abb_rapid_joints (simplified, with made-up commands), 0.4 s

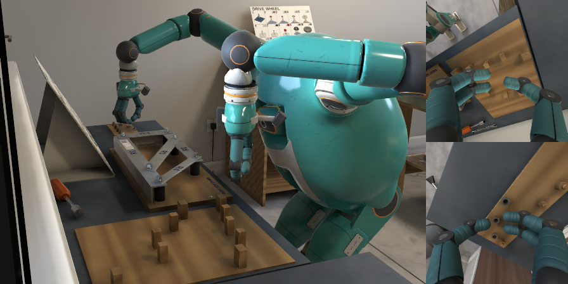R joints 137 109 -119 110 100 -74 -15, 435 -449 22, 0 0 -100, 78 63 0, 19, tips 0 -18 129, 12 17 130, -12 18 130. L joints 145 108 -106 112 -72 93 91, 430 402 137, 0 -1 -100, 51 86 -1, 19, tips 0 19 129, 12 -18 131, -12 -17 130. Torso joints 355. Base. Camera 830 1262 504, -36 -88 -30, -93 37 1
T_ROB_R: MoveAbsJ [136.6,108.5,-118.9,109.8,100.2,-73.9,-15.1], v10, fine, tool0;
T_ROB_R: g_MoveTo 18.8;
T_ROB_R: Set_thumb [0.0,-18.5,129.3];
T_ROB_R: Set_index [11.5,17.0,130.2];
T_ROB_R: Set_middle [-11.5,17.9,130.5];
T_ROB_L: MoveAbsJ [145.4,108.1,-106.1,112.2,-72.4,92.6,90.8], v10, fine, tool0;
T_ROB_L: g_MoveTo 19.3;
T_ROB_L: Set_thumb [0.0,18.9,129.5];
T_ROB_L: Set_index [11.5,-17.8,130.7];
T_ROB_L: Set_middle [-11.5,-17.2,130.5];
Set_torso [355.4];
Set_base [0.0,0.0,0.0];

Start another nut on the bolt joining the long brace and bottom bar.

T_ROB_R: MoveAbsJ [134.4,107.7,-119.8,109.8,99.5,-70.7,-14.3], v50, fine, tool0;
T_ROB_R: g_MoveTo 13.9;
T_ROB_R: Set_thumb [0.0,-13.5,129.3];
T_ROB_R: Set_index [11.5,13.0,130.2];
T_ROB_R: Set_middle [-11.5,13.9,130.5];
T_ROB_L: g_MoveTo 19.2;
T_ROB_L: Set_thumb [0.0,19.2,129.3];
T_ROB_L: Set_index [11.5,-17.5,130.8];
T_ROB_L: Set_middle [-11.5,-17.9,130.6];
Set_base [0.0,0.1,0.0];
